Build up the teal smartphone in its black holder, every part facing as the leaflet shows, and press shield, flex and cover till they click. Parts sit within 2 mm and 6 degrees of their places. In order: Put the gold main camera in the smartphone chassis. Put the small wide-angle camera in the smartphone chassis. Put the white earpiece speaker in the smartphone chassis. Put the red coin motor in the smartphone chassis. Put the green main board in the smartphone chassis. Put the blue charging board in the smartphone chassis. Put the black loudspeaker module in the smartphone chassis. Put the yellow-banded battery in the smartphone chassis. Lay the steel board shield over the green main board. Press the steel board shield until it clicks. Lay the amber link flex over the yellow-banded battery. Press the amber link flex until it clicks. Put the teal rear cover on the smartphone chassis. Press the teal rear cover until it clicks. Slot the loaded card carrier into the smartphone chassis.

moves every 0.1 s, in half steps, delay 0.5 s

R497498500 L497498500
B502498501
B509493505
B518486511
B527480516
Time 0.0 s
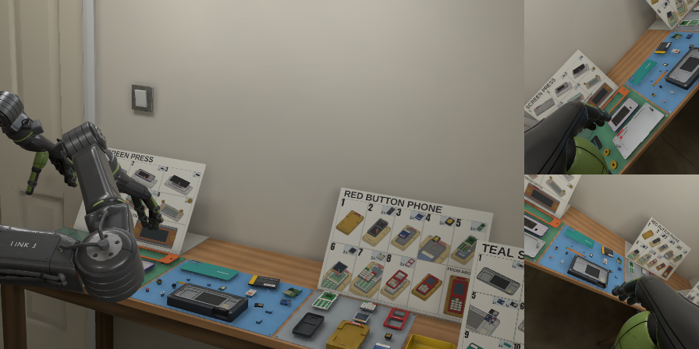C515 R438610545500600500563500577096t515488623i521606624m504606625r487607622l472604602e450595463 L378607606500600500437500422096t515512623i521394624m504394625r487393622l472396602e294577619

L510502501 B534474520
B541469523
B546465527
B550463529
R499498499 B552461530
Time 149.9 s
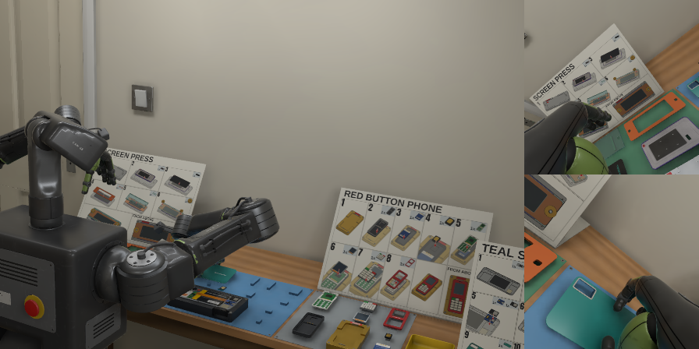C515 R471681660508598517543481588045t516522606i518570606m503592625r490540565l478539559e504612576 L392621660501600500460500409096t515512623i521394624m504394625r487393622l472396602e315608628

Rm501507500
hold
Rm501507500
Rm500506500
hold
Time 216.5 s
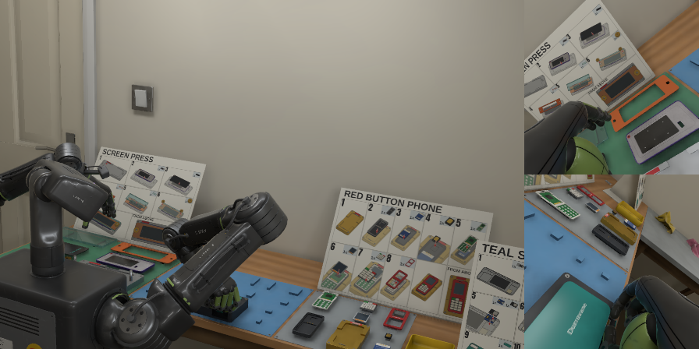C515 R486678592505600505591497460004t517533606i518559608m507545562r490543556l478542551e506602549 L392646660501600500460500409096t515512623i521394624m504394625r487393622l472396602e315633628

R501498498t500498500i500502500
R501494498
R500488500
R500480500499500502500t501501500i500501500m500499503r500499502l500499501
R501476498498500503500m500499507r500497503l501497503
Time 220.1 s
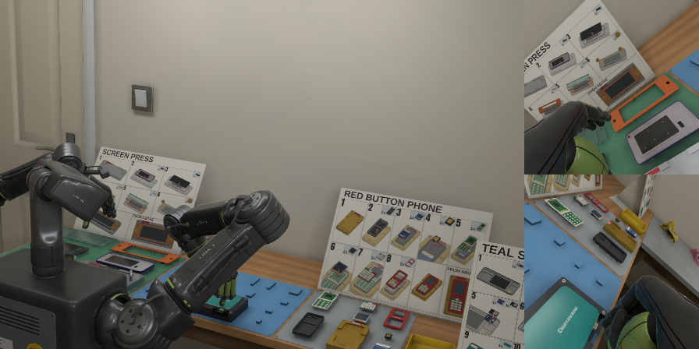C515 R486670590502600503595499470000t522545580i517549625m506544575r490540566l478539560e507599544 L392646660501600500460500409096t515512623i521394624m504394625r487393622l472396602e315633628

R500514500504482498500
R506504509
R508498513
R506498512
R503498510
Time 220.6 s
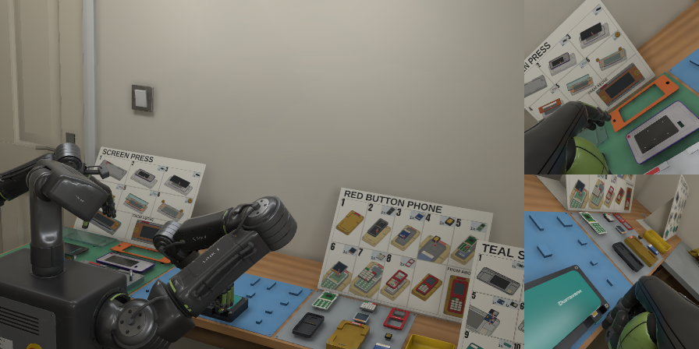C515 R484674587505599510600495501000t521544580i517548624m506544575r490540566l478539560e511601539 L392646660501600500460500409096t515512623i521394624m504394625r487393622l472396602e315633628

R504498508
R503498507
R502500504
hold
hold
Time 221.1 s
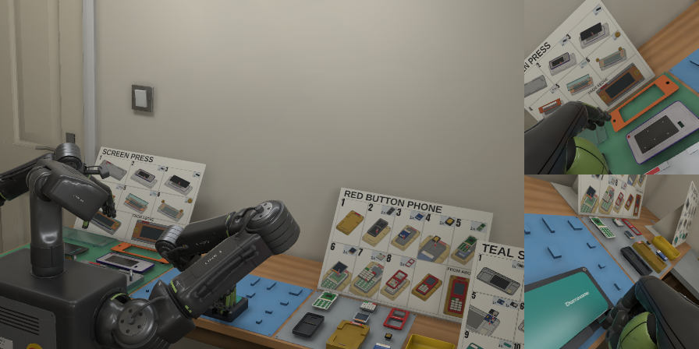C515 R485676590505599512600495506000t521544580i517548624m506544575r490540566l478539560e512603539 L392646660501600500460500409096t515512623i521394624m504394625r487393622l472396602e315633628

R502494497500498500500
R503486492500496500500
R509476487499492502500
R516470484497486500500e515500452
R522464483496482499500
R526456484494478501500
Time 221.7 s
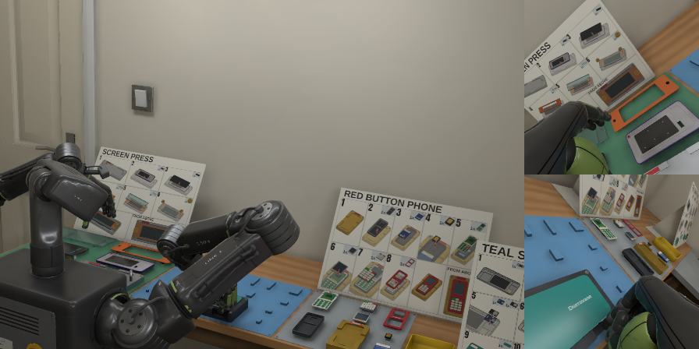C515 R486676591505599512600495506000t521544580i517547624m506544575r490540566l478539560e512603539 L392646660501600500460500409096t515512623i521394624m504394625r487393622l472396602e315633628

R533450484494472501500
R542444483494468501500
R546440481494468501500
R546438481493466500500
R543442484491466499500
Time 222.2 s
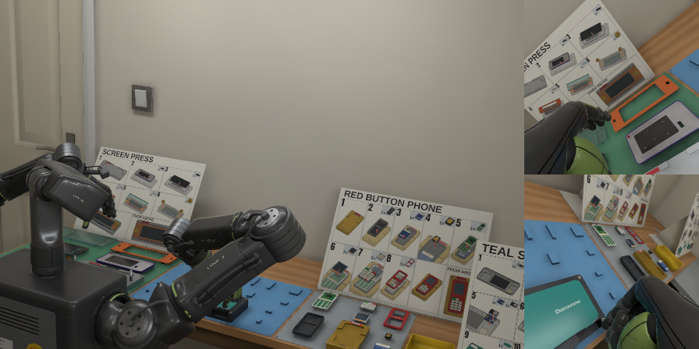C515 R489669588503599510599495516000t521544580i517548624m506544575r490540566l478539560e516603529 L392646660501600500460500409096t515512623i521394624m504394625r487393622l472396602e315633628

R541446487494470498500
R529462491497478498500
R513482495
R503496500498498499500
hold
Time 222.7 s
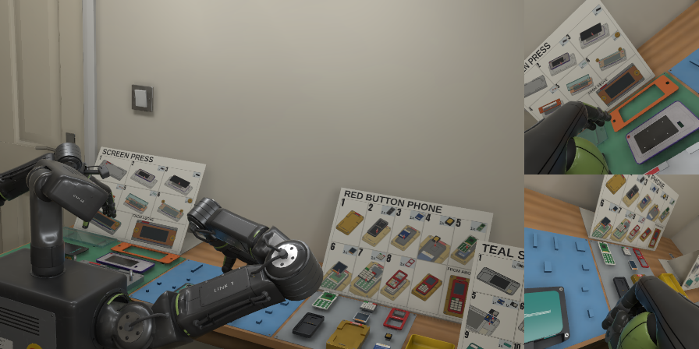C515 R499656584500600505591498541000t521544580i517548624m506544575r490540566l478539560e523614509 L392645660501600500460500409096t515512623i521394624m504394625r487393622l472396602e315633628

hold
hold
hold
hold
R497498500
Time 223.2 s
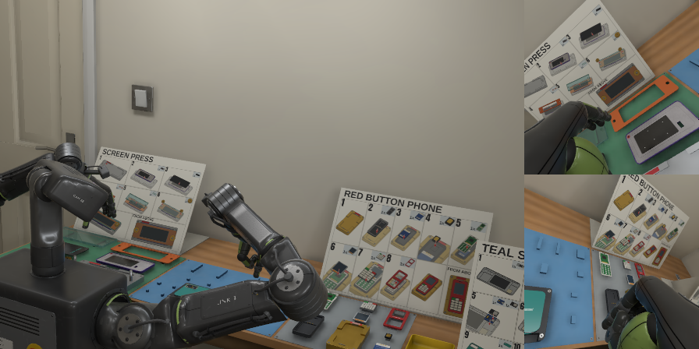C515 R506646581500600501581500558000t521544580i517548624m506544575r490540566l478539560e525619503 L392645660501600500460500409096t515512623i521394624m504394625r487393622l472396602e315633628

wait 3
Rt500500502i499503501
Rt499498518i499518504m500501511r500499505l500499501
Rt497481538i500534504m499510531r500501525l500497514
Rt495458539i503543500m498538545r498527550l498510538
Rt496449522i504539497m498559536r497555548l494544545
Ri502524496m499550516r497562525l494565524
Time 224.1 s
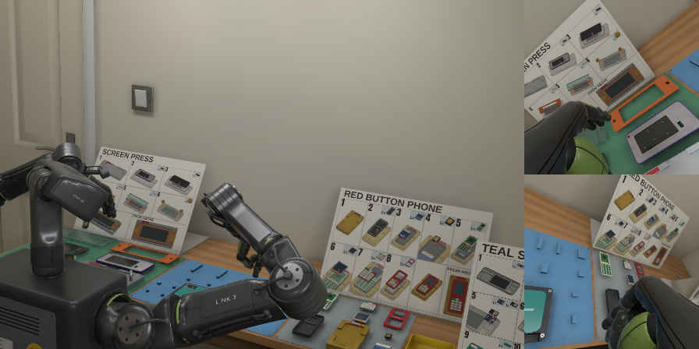C515 R506646581500600501581500558000t521544580i517548624m506544575r490540566l478539560e525619504 L392645660501600500460500409096t515512623i521394624m504394625r487393622l472396602e315633628

Rt499483498i502515496r500535504l496548504
Rt500494498r501516498l500524493
Rr501507499l500508496
hold
hold
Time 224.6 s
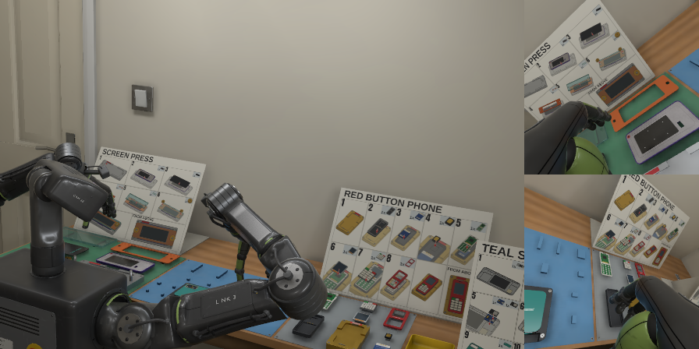C515 R506646581500600501581500558065t516505625i519591628m504580624r488566618l476552601e525619504 L392645660501600500460500409096t515512623i521394624m504394625r487393622l472396602e315633628

hold
hold
hold
hold
hold
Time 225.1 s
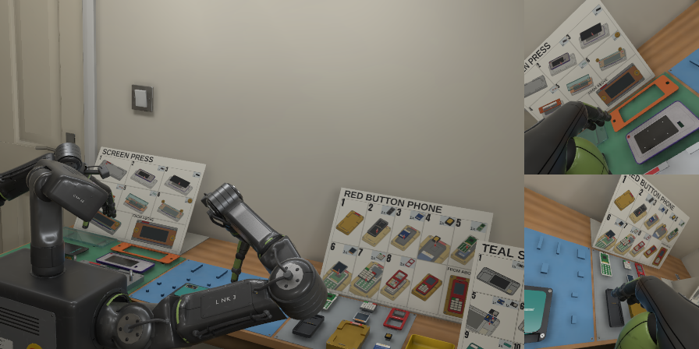C515 R506646581500600501581500558096t516488623i521603625m504606625r488607622l472604603e525619504 L392645660501600500460500409096t515512623i521394624m504394625r487393622l472396602e315633628

hold
hold
hold
hold
hold
